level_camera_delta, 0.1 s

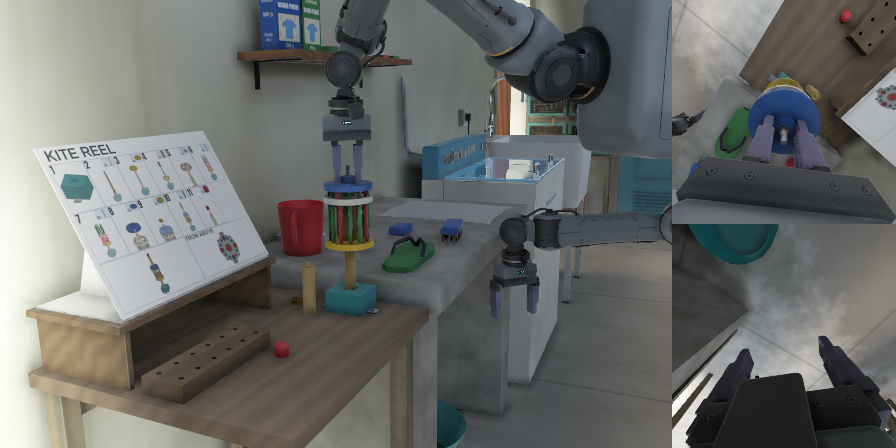R 431 549 1493, 0 100 0, 95 0 31, 94. L 19 166 1254, 0 100 0, -100 0 -2, 30. Base. Camera 1147, -1 21 98, 100 3 0

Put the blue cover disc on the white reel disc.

R500500500 L500501500500500500516 B500500500
